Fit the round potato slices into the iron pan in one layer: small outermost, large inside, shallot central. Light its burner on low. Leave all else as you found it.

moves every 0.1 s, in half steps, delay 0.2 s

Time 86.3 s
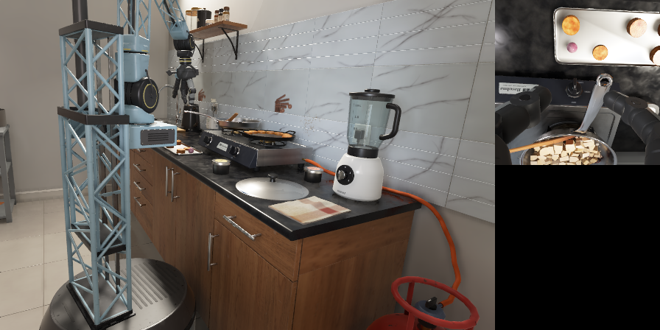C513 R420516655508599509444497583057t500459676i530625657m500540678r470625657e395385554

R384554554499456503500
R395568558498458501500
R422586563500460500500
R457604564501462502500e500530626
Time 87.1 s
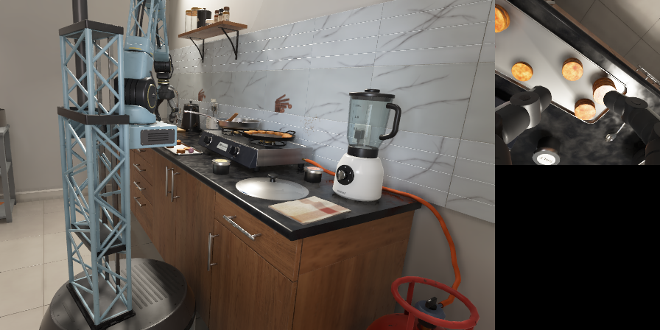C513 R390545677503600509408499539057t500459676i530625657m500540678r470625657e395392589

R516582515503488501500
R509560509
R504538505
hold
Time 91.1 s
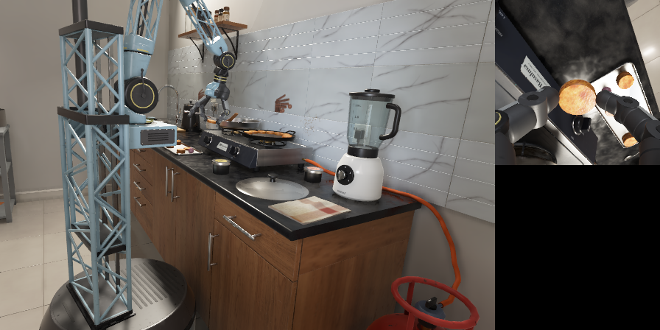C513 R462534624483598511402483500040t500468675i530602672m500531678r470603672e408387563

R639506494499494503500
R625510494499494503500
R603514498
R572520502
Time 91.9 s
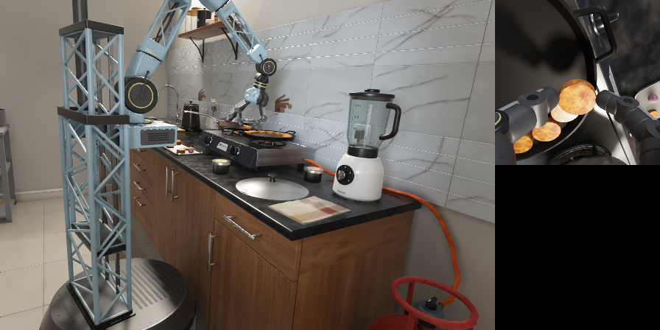C513 R504538623478597509403479494040t500468675i530602672m500530678r470603672e438397580

hold
hold
R501516493t500503499m500496499
R501528488t500501500m500499500
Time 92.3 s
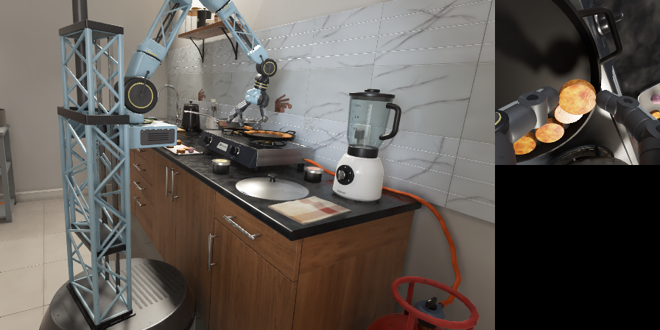C513 R504538623479597509402479494040t500468675i530602672m500531678r470603672e438398580

R502526490t500499500m500501500
hold
Rt500498500m500501500
Rm500501500
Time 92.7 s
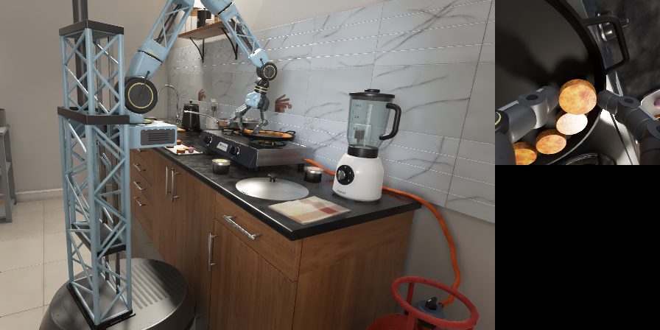C513 R505542621479597509402479494042t500467676i530602672m500532678r470603672e440399581

Rt500496500m500504500
Rt500494500i500509495m500506500r500509495
Ri500513492r500513491
Rt500499500i500514491m500501500r500517489
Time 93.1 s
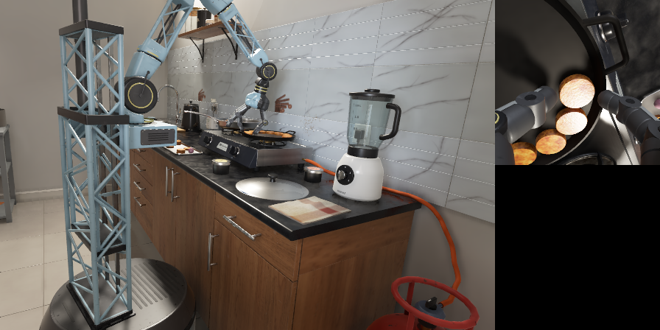C513 R504542621479597509402479494046t500464676i530603672m500534678r470603672e440399581

R488486499t500497500i500512492m500502500r500513491
R471466498500502500500i500509493m500502500r500509493
R433460498496516497500i500507495
R394470499494538496500
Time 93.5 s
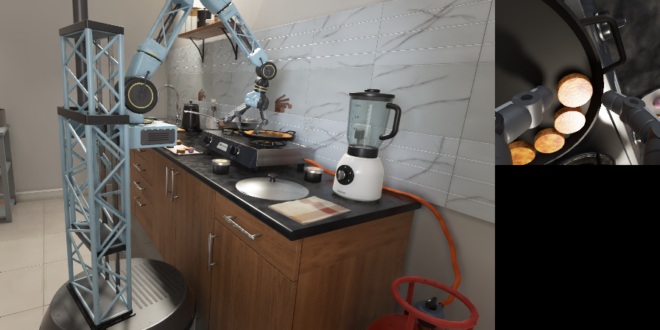C513 R503541621479597509402479494054t500461676i530619661m500538678r470621660e440398581

R377490501491554495500i500503498
R384502502489560496500r500501499
R397512502488560497500
R405518505488562499500
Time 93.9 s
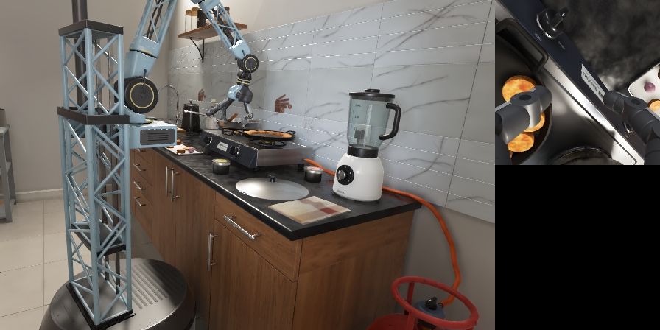C513 R483536621484598510404483521057t500459676i530625657m500539678r470624658e423391573

R408522506489562501500i500502498
R414526510488562503500i500502498
R417528512486564504500
R416532515486566504500
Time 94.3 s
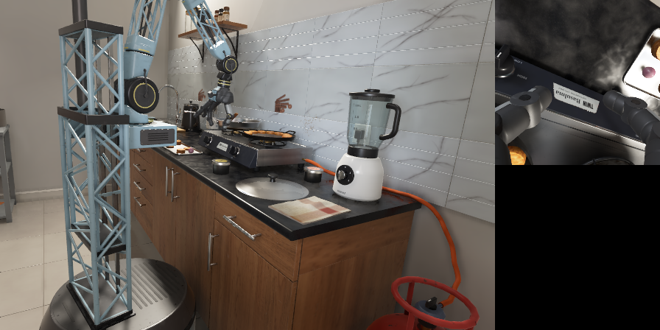C513 R464540622489599507422487561057t500459676i530623658m500539678r470625657e412388568

R415536518487568506500
R414540525490570507500
R411542535492574511500i500503497
R404546545492576511500
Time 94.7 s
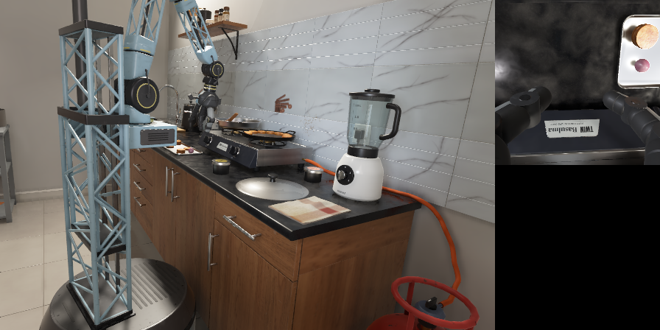C513 R447547625488599503458492590057t500459676i530623659m500539678r470625657e408388569

R403550557493572512500
R407554561495566513500
R425556557498550510500
R447552547499534507500e508526574
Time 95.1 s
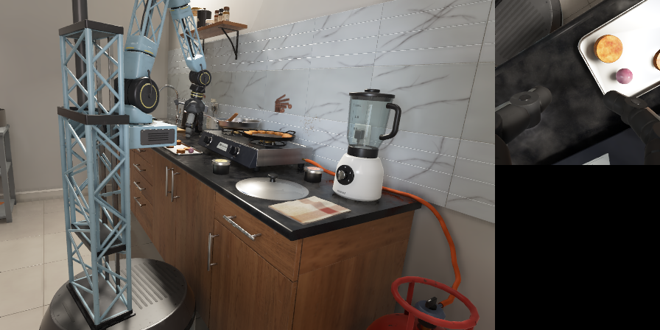C513 R429556635484599504507497600057t500459676i530622659m500539678r470625657e408390579

R468544535e510524559
R484532523502506504500e513518542
R496518511
hold
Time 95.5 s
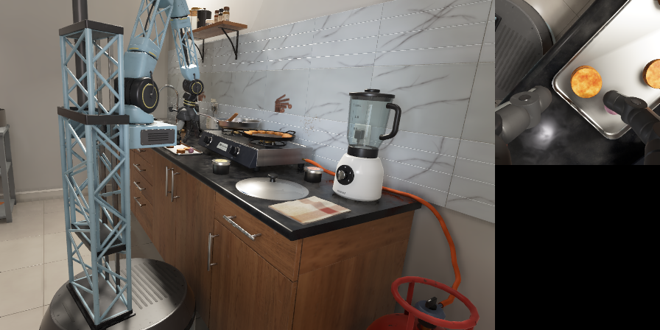C513 R419566643481598506528500596057t500459676i530622659m500539678r470625657e410394593

hold
hold
Ri500502498
R501510506i500503497m500499500
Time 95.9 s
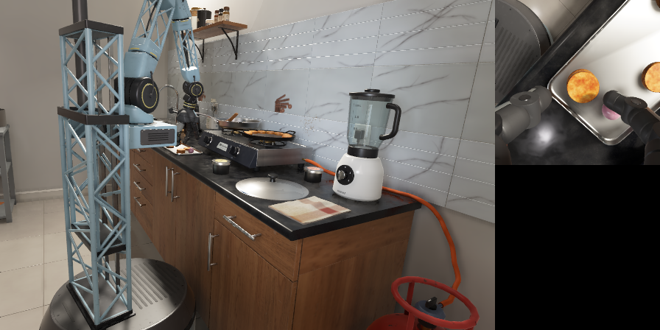C513 R419568644480598507528499596057t500459676i530622659m500539678r470625657e411396596

R501520513
R499532516i500504496
R498536514
R494532507
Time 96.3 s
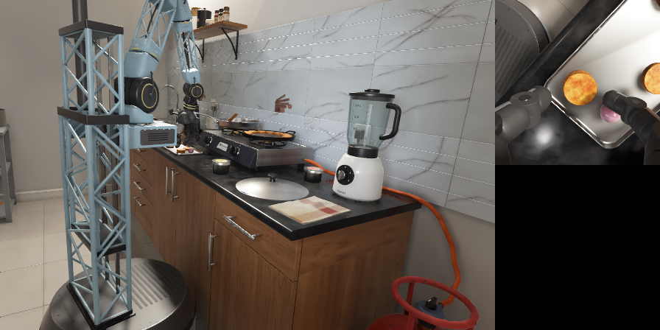C513 R419570646480598507528499596057t500459676i530622660m500539678r470625657e412397599

R497524504i500504496
Ri500503497
hold
hold
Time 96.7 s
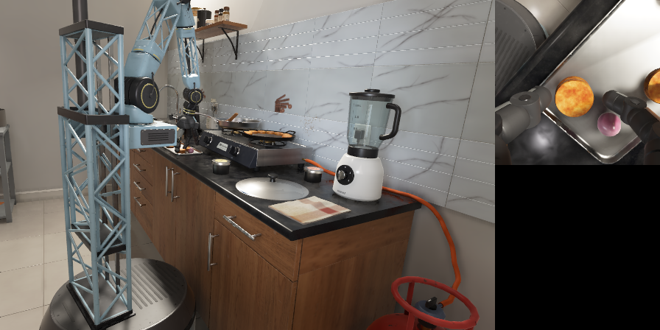C513 R418576647480598506528499596056t500459676i530622659m500539678r470625657e416401605

Ri500503497
hold
Rt500503500m500497500
Rt500506500m500493500
Rt500510500m500490500
Rt500501500m500498500
Rt500504500i500501499m500494499r500495504
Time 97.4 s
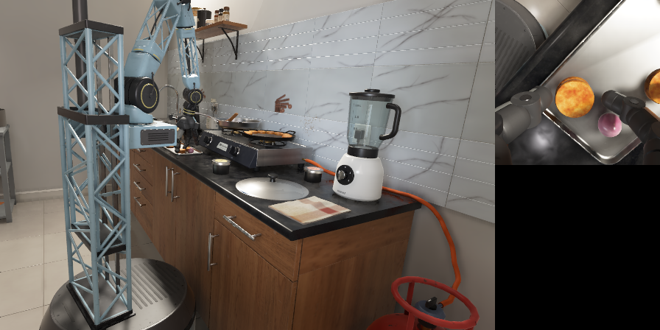C513 R418576647480598507528499596052t500461676i530621661m500536678r470625657e417401605

Rt500501500i500504496m500498500r500499500
Rt500505499i500502498m500493498r500496503
Ri500499501m500494499r500494505
Ri500496503r500494505
Ri500496503m500494499r500492506
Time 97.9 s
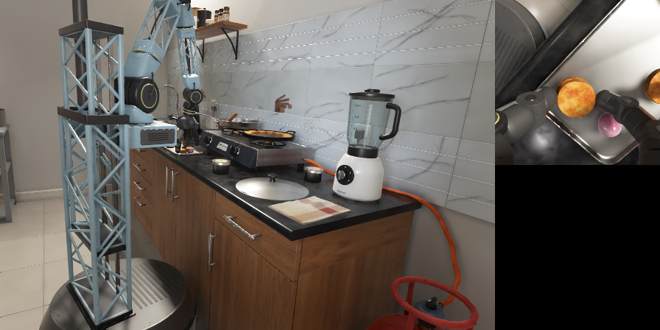C513 R418576647480598507528499596041t500466676i530619662m500530678r470621659e417401605

Ri500496503r500492506
Ri500495503r500492505
Ri500495503r500492505
R501496497t500504500i500495503r500492505
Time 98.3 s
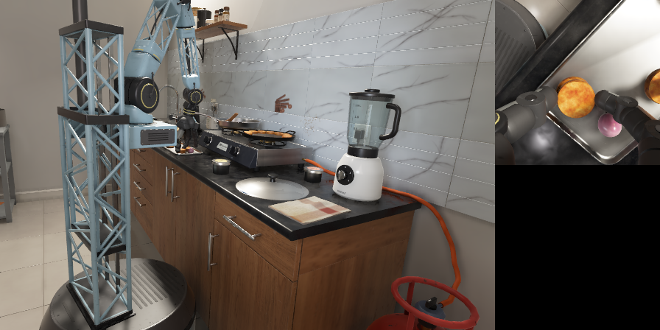C513 R418576647480598507528499596040t500466675i530614666m500529678r470612667e417401605

R505476491i500494504
R512452479500496500500
R523426456502484499500t500505499i500495503m500494499
R534412436502472499500
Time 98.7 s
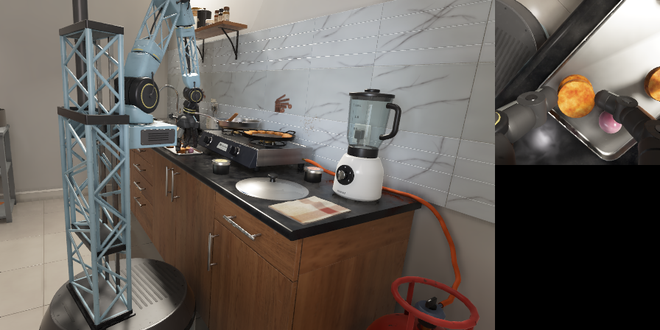C513 R419573646480598507528499596040t500466676i530608670m500529678r470604672e416400604

R548406424504460498500
R562412420504452500500
R578422426503446501500
R592432432503442501500
